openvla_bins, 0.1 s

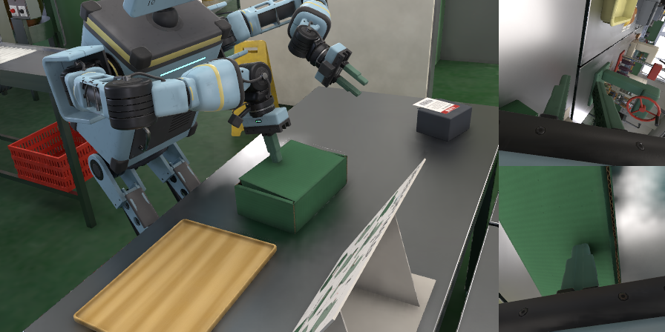R 67 -23 1281, 29 90 33, -76 1 65, 0. L 299 -216 1395, 70 65 -28, 31 -63 -71, 30. Base. Camera 710, -8 -87 -48

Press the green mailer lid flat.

128 130 129 128 128 128 0 128 128 128 128 128 128 70 128 128 128
